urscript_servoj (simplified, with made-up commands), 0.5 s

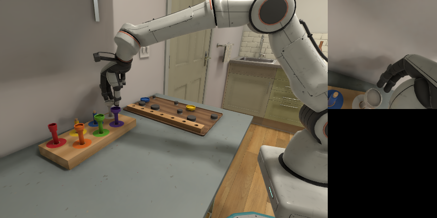R joints 1 33 74 -45 52 39, 817 -75 969, 3 -2 -100, 81 -59 3, 58, tips 21 27 176, 34 106 178, 9 106 178, -14 57 88, -31 56 79. Torso joints 441. Base. Camera 405 593 1248, 24 -89 -39, -96 -27 3
servoj([0.0135, 0.5692, 1.2964, -0.7888, 0.8992, 0.6837])
rq_move(147)
set_thumb([0.021, 0.027, 0.176])
set_index([0.034, 0.106, 0.178])
set_middle([0.009, 0.106, 0.178])
set_ring([-0.014, 0.057, 0.088])
set_little([-0.031, 0.056, 0.079])
set_torso([0.441])
set_base([0.000, 0.000, 0.0000])

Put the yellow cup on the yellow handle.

servoj([0.1787, 0.3708, 1.5944, -0.6545, 0.6851, 0.5608])
set_ring([-0.014, 0.057, 0.094])
set_little([-0.030, 0.057, 0.083])
set_base([0.000, 0.000, -0.0002])
